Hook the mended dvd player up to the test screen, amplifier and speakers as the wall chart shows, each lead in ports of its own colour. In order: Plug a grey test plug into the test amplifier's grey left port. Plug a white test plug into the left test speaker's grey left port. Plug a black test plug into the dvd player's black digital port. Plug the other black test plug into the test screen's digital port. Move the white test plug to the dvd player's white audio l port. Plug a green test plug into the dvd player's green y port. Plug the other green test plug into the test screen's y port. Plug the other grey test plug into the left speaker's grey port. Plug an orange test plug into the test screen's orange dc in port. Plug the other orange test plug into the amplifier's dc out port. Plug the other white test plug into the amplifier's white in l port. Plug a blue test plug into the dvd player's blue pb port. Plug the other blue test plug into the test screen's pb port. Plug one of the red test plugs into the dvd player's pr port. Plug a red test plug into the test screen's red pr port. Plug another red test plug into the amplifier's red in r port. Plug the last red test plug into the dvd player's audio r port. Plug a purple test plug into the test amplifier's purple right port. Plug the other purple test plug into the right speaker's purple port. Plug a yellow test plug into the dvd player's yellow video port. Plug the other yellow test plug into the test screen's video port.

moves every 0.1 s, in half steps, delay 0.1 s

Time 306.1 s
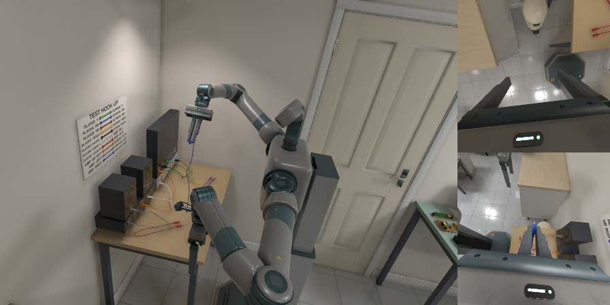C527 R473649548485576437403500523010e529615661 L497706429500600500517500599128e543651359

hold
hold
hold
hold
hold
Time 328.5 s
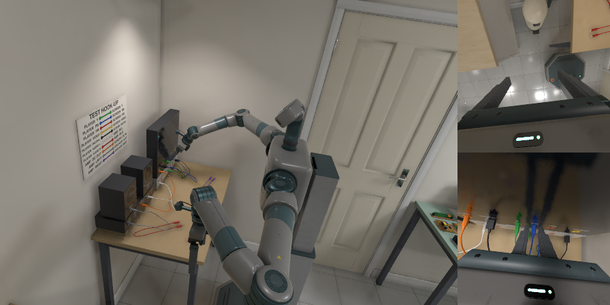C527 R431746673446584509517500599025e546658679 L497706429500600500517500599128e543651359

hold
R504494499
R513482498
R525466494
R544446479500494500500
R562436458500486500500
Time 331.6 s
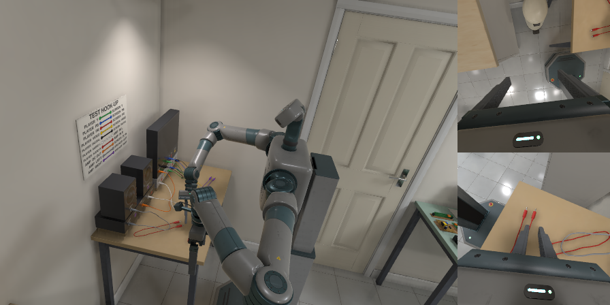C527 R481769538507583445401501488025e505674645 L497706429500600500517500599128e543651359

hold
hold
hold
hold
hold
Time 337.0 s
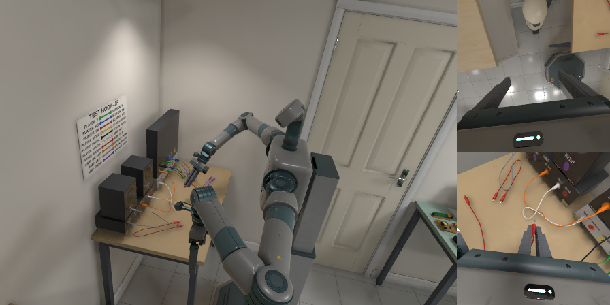C527 R466752612455583468443501582010e559662684 L497706429500600500517500599128e543651359

R475482654502544500500
R475488654500544500500
R475494654500546500500
R477502656500546500500
R475510654502546500500e510500502
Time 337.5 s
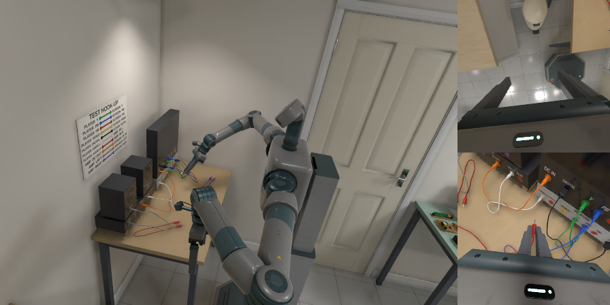C527 R460750644448584484472501596010e568661686 L497706430500600500517500599128e543651359

R475514654502546500500e502500500
R475518652502546500500e490500498
R473522652502544500500
R464536638502540500500
R453552618502534500500
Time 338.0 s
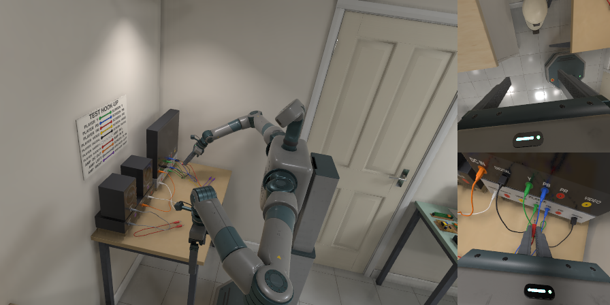C527 R454754676445584501504501600010e566661686 L497706430500600500517500599128e543651359

R445564582502522500500
R443568549
R451558524
R464544510502502502500
R479524502502502502500
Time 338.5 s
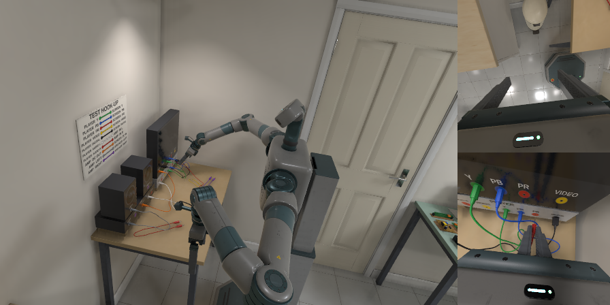C527 R443766690446584508516501599010e553669681 L497706430500600500517500599128e543651359

R494512501
hold
hold
hold
hold
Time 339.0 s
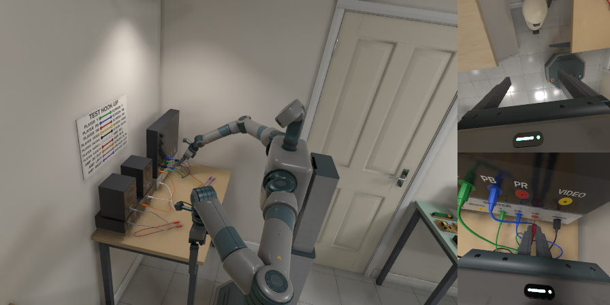C527 R441769690446583509517500599010e552670680 L497706430500600500517500599128e543651359

hold
hold
hold
R500498498
hold
hold
R502498498
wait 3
R500498500
R496498501
R492498501
R487498502
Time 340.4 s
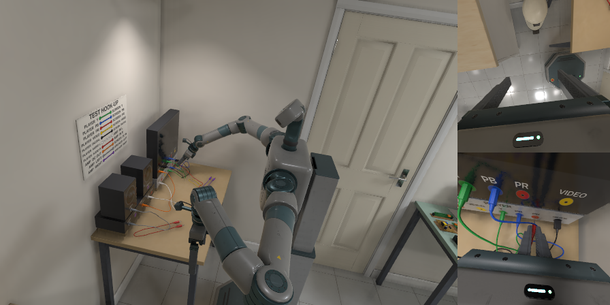C527 R441769690446583509517500599010e551670680 L497706430500600500517500599128e543651359

R487498502
R487498502
R489498502
R489498502
R487496502
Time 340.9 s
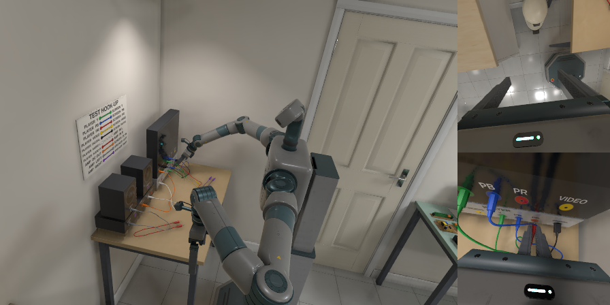C527 R438769691446584509517500599010e548671679 L497706430500600500517500599128e543651359

R486496502
R483496503
R483496503
R481498503
R479498504
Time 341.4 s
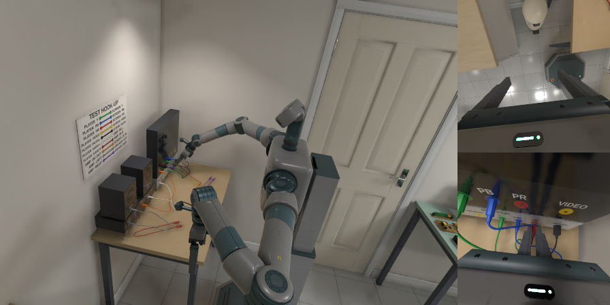C527 R436769691447584509517500599010e546671678 L497706429500600500517500599128e543651359

R479498504
R500500500500500500500
R500498500502500502500
hold
hold
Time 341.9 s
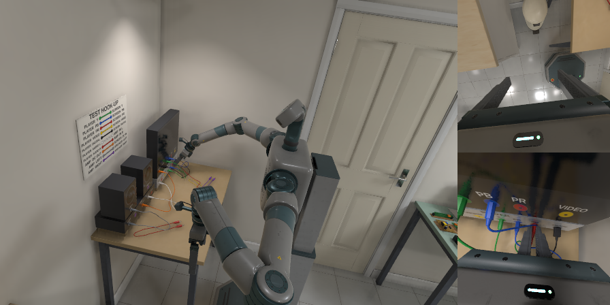C527 R436769691447584509517500599010e546671678 L497706430500600500517500599128e543651359

R498498500500500502500
hold
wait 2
R500496500
hold
hold
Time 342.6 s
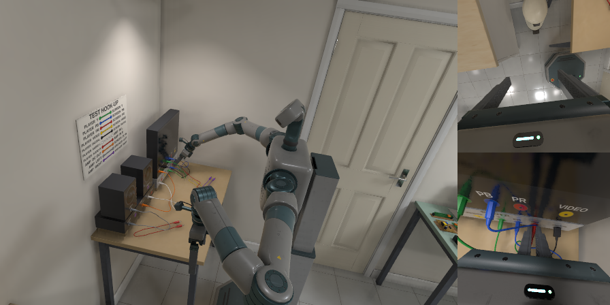C527 R436769691447584509517500599010e546671678 L497706429500600500517500599128e543651359

hold
R500496500502500502514
hold
hold
R502500500500500502500
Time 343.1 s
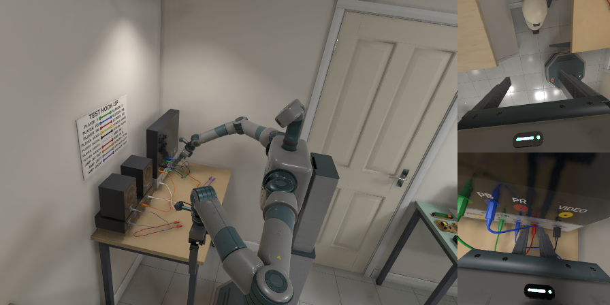C527 R435769691446584509517500599024e546671678 L497706429500600500517500599128e543651359

hold
hold
R504494499
R513484496
R523466494
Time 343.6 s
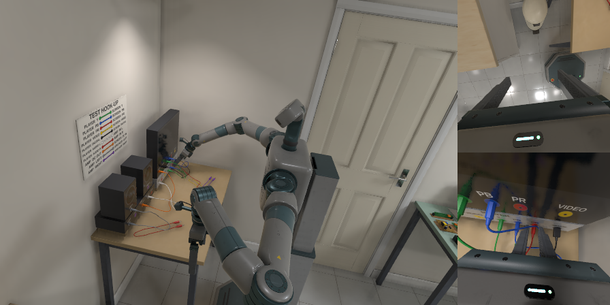C527 R436768691446583509517500599024e547671678 L497706430500600500517500599128e543651359

R543444487500496500500
R557428475500490500500
R572424450500474500500
R580426425500458500500
R582438405500442500500
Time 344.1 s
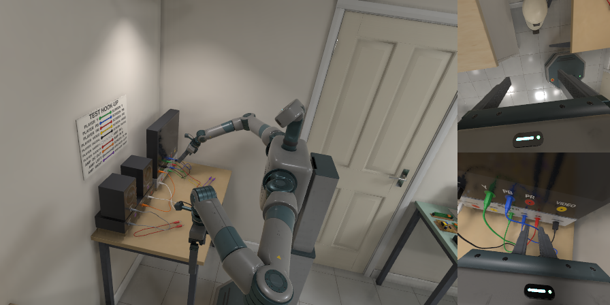C527 R447755685445583503505499600024e562663685 L497706430500600500517500599128e543651359

R577448394498434500500
R572460389498428500500
R565468385498426500500
R555478384498424500500
R545488382498422500500e494500499
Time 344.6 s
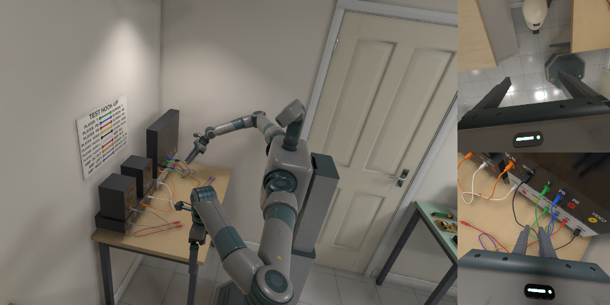C527 R462747663450584477457499590024e575660687 L497706430500600500517500599128e543651359

R535504382498420500500e468508494
R527516383498420500500e449514491
R526528385498420500500e435524487
R528536387498422500500e430526484
R534542386498422500500
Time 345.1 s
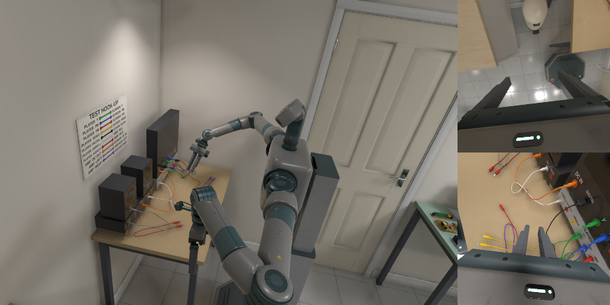C527 R468751639471584454415500553024e566663686 L497706430500600500517500599128e543651359

R542548390498424500500
R545552392498428500500
R544554400500434500500
R537560419500446500500
R529562440500460500500
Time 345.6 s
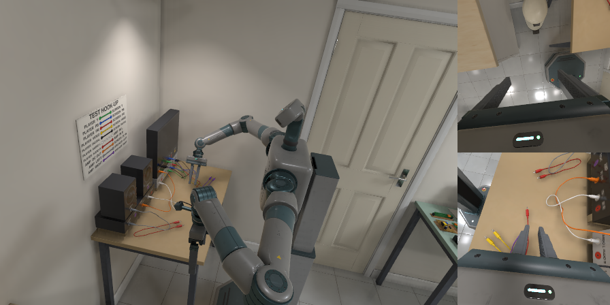C527 R477762618497583445400500506024e552671680 L497706429500600500517500599128e543651359

R518556465500476500500
R511546484
R505526495
hold
hold
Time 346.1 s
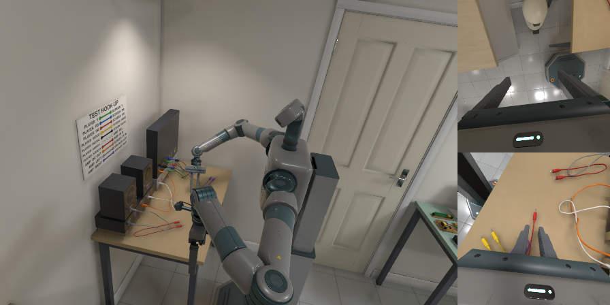C527 R479771613503583445400500495024e548676678 L497706429500600500517500599128e543651359

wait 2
R502502486e489498496
R503508470
R505514450
R504518442
R506528442
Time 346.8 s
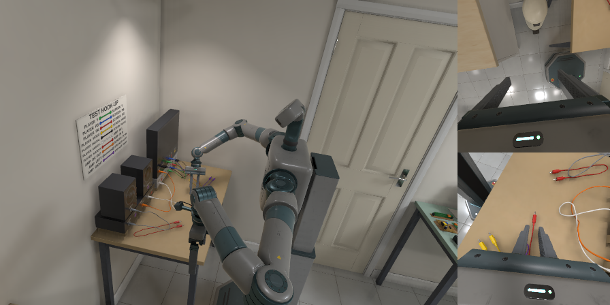C527 R479773608503583445400500495024e545676676 L497706429500600500517500599128e543651359

R504534452
R504536466
R503530480
R502520490
hold
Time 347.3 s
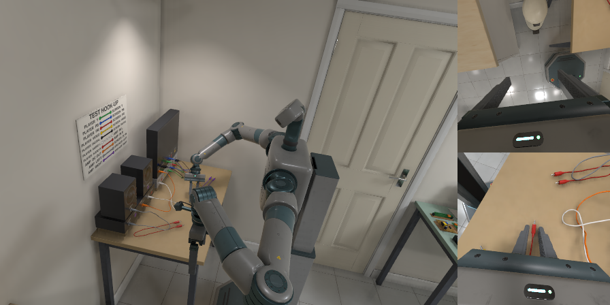C527 R480780600503583445400500495024e542681673 L497706429500600500517500599128e543651359

hold
hold
hold
R502498500500500500476
hold
hold
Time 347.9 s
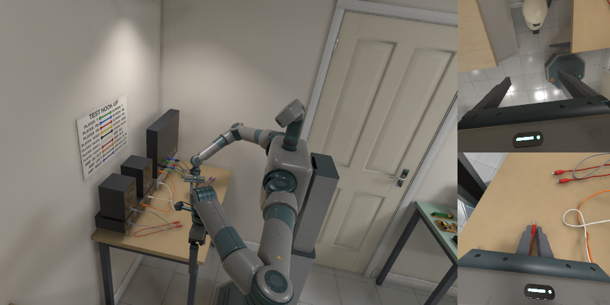C527 R480780599503583445400500495010e541681673 L497706429500600500517500599128e543651359

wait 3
R502488500
R502472500
R499446506500502500500
R497416516500508500500e521454522
R489404539498524500500e539444531
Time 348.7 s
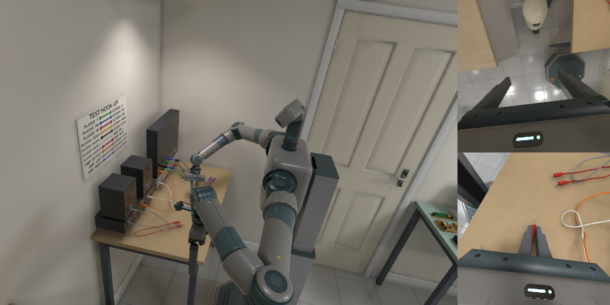C527 R479775600502584445400500496010e543677675 L497706429500600500517500599128e543651359

R480408570498544500500
R471422596498560500500
R466436612500570500500
R463444617500574500500
R463448619500576502500
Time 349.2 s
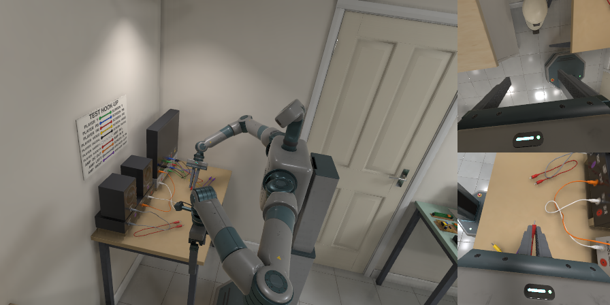C527 R474758616483583448405500532010e558666683 L497706429500600500517500599128e543651359

R464448622500578502500
R467448620500578502500
R469448620500578500500
R469450620500578500500e543470510
R464450622500578500500
